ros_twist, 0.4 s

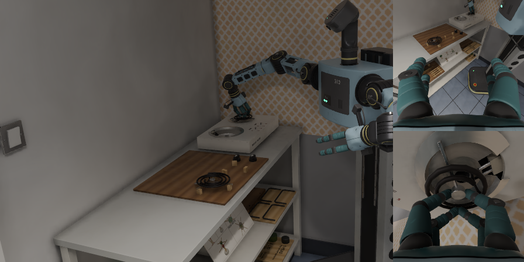R 213 -726 91, -40 -10 -91, 21 -98 1, 16, tips 19 -16 129, 19 16 130, -19 5 126, -19 -5 126. L 360 420 304, 5 -90 -43, -100 -5 -2, 112, tips 19 66 131, 19 -66 131, -19 -66 131, -19 66 131. Base. Camera 1090 1534 775, -24 -92 -30, -96 28 -9

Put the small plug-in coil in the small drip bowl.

right_twist: {linear: {x: 0.012, y: -0.012, z: -0.003}, angular: {x: 0.00, y: 0.00, z: 0.00}}
right_gripper: {position: 0.001}
right_thumb: {thumb_x: 0.002, thumb_y: 0.000, thumb_z: 0.000}
right_index: {index_x: 0.003, index_y: -0.002, index_z: -0.001}
right_middle: {middle_x: 0.000, middle_y: 0.000, middle_z: 0.000}
right_ring: {ring_x: 0.000, ring_y: 0.000, ring_z: 0.000}
left_twist: {linear: {x: 0.000, y: 0.000, z: 0.000}, angular: {x: 0.00, y: 0.00, z: 0.00}}
left_gripper: {position: 0.112}
left_thumb: {thumb_x: 0.000, thumb_y: 0.000, thumb_z: 0.000}
left_index: {index_x: 0.000, index_y: 0.000, index_z: 0.000}
left_middle: {middle_x: 0.000, middle_y: 0.000, middle_z: 0.000}
left_ring: {ring_x: 0.000, ring_y: 0.000, ring_z: 0.000}
cmd_vel: {linear: {x: 0.000, y: 0.000}, angular: {z: 0.000}}
